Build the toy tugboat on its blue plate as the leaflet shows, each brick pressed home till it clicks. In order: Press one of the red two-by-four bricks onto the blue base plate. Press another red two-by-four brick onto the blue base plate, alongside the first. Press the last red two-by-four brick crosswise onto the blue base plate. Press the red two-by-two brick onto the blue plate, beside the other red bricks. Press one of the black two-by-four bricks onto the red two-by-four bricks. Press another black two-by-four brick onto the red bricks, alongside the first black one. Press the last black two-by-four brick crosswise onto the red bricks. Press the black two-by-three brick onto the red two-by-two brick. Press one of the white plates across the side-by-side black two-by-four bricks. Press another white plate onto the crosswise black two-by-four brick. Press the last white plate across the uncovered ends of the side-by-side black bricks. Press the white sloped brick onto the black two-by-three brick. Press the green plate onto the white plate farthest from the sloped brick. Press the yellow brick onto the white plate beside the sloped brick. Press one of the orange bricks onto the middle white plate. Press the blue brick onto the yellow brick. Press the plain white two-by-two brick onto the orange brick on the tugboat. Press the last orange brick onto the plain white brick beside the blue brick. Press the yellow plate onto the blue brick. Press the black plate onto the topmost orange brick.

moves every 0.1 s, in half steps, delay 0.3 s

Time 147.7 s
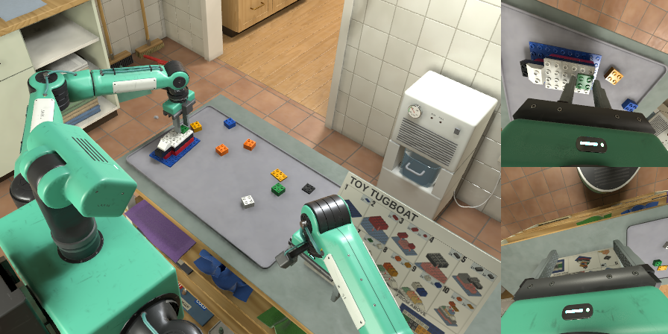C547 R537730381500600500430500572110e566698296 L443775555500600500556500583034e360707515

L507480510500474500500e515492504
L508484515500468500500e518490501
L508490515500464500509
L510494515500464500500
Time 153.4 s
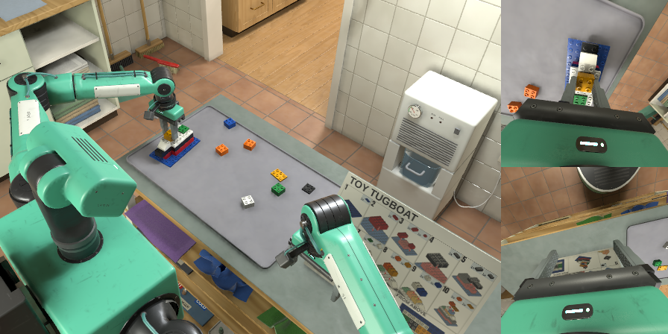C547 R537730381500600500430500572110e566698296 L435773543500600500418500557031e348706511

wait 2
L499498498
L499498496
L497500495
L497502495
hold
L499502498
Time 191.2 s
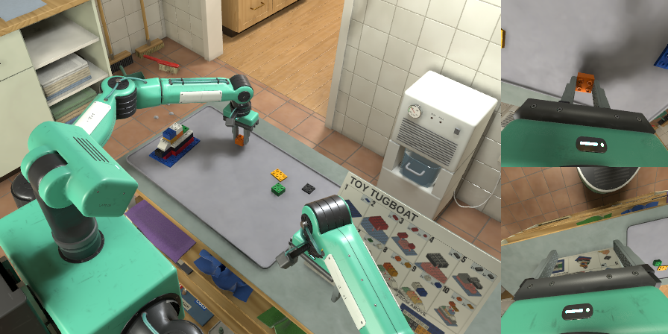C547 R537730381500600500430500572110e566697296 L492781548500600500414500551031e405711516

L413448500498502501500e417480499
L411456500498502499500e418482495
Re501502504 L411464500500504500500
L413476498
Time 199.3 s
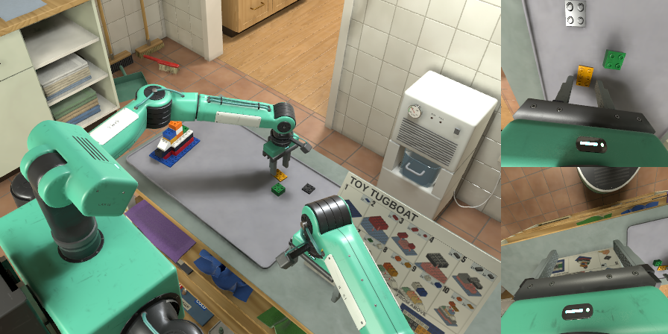C547 R537730380500600500430500572110e566697296 L525784514500600500424500435044e434712505

hold
L496500499
L496498499500500500475
hold
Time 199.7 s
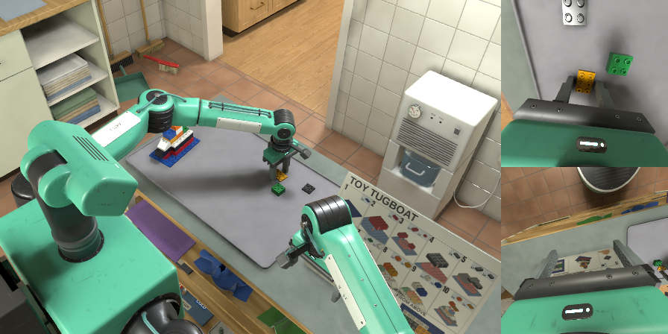C547 R537730381500600500430500572110e566697296 L526789514500600500424500435044e435715504

hold
hold
hold
hold
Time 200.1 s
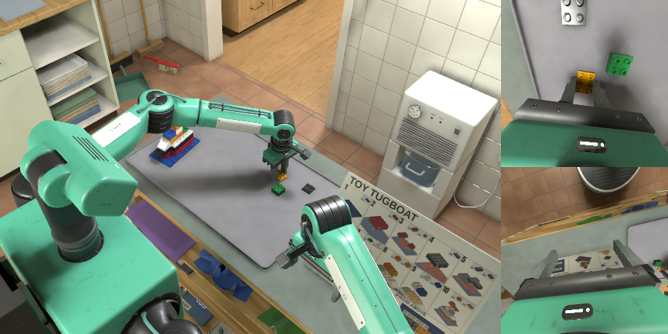C547 R537730381500600500430500572110e566697296 L525790514500600500424500435031e435715504

L482492505500508500500
L462484510500516500500
L436472519500524500500e441482531
L416460524500532500500e425472537
L405448527500536500500e412468538
L404440525498538499500e410466533
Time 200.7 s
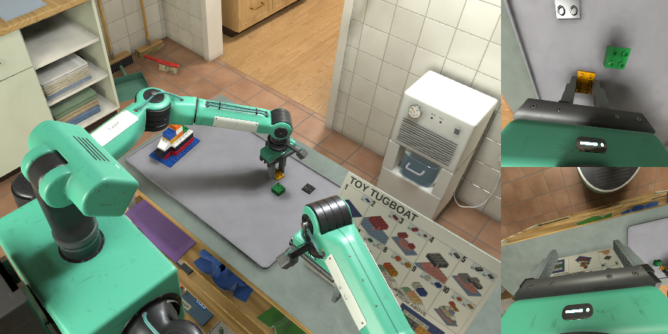C547 R537730380500600500430500572110e566697296 L522788515500600500421500439031e431714507

L404440525498538501500
L406436525500538500500
L405438527500538500500
L403440527499538502500
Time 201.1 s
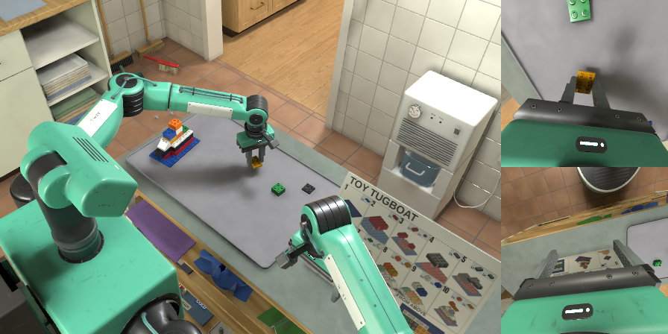C547 R537730380500600500430500572110e566697296 L503779520500600501408501461031e412707515

L405446527499538502500e412480504
L406454525499538502500e417480499
L406466525500538500500
L406480525500536500500
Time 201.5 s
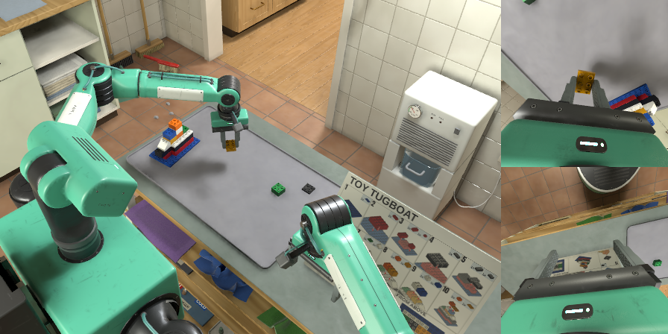C547 R537730381500600500430500572110e566697296 L483766526501600500401501489031e391702518

L406490525499536502500
L406496525499538502500
L406498525500538500500
L408500524500536500500e425504479
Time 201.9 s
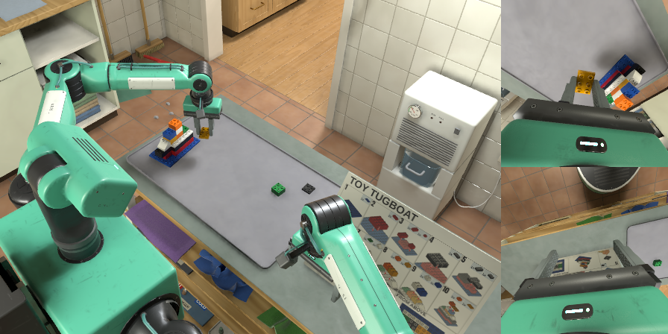C547 R537730381500600500430500572110e566697296 L463758532501600501401501517031e371700517

L417506522500534500500e439504481
L430512520500528500500e451508482
L455522512499518502500e470510489
L480528503e489506495
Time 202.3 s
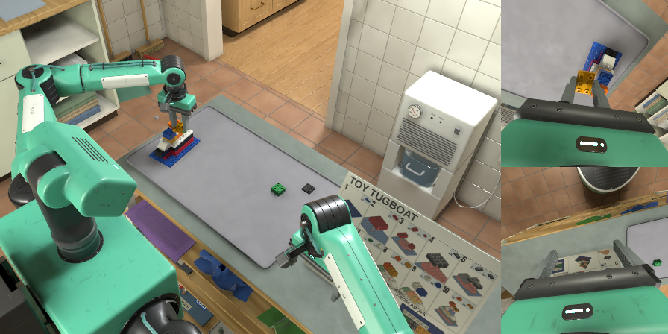C547 R537730381500600500430500572110e566697296 L443758537501600500410500543031e353701513

L496524499502502501500e502500501
L499516498e502504501
Le502502501
L499500498
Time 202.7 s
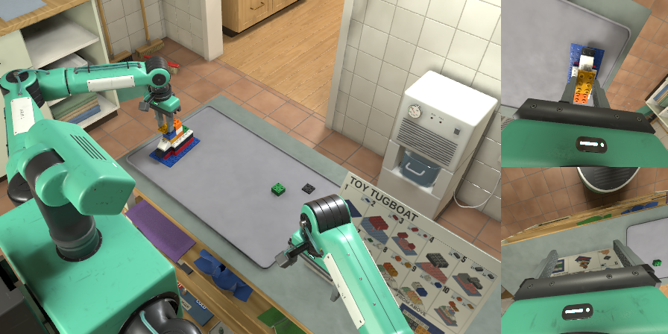C547 R536730381500600500430500572110e566697296 L433763540500600500417500556031e345703510

hold
hold
hold
hold
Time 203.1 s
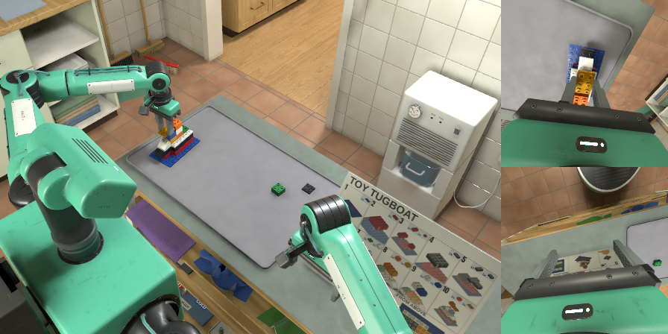C547 R537730381501600500430500572110e566698296 L432765540500600501417500556031e345703510

hold
hold
L501498496
hold
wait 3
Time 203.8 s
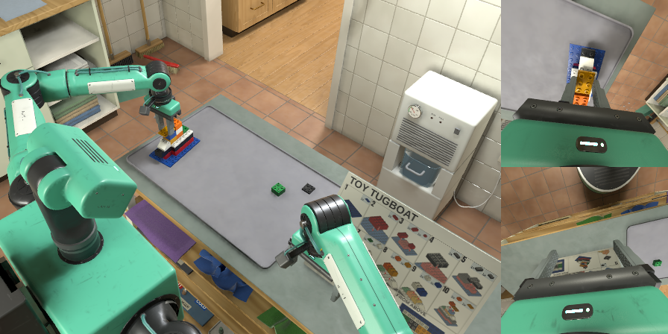C547 R537730381500600500430500572110e566698296 L433765540500600500417500556031e345703510

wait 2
L500498500
L499500502
L501502502
L500502500
L501502498
L499502498
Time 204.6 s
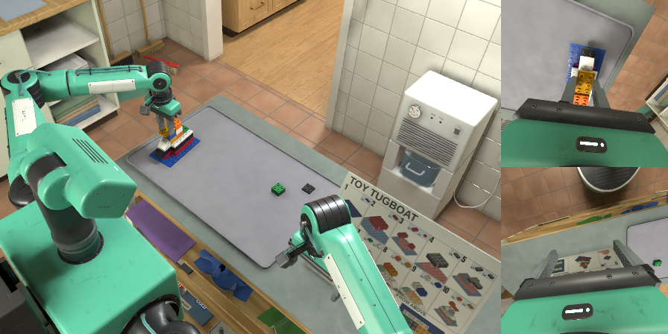C547 R537730381500600500430500572110e566698296 L433766540500600500417500556031e345703510

L499502498
L498502499
L498508499
L498514499
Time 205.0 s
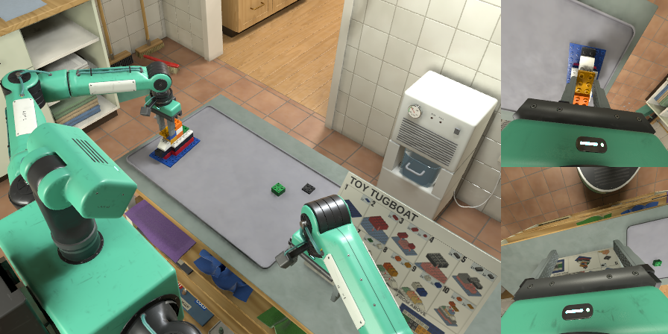C547 R537730381500600500430500572110e566698296 L433766540500600501417500556031e346703510

L498518499
L498518499
hold
L498518499
hold
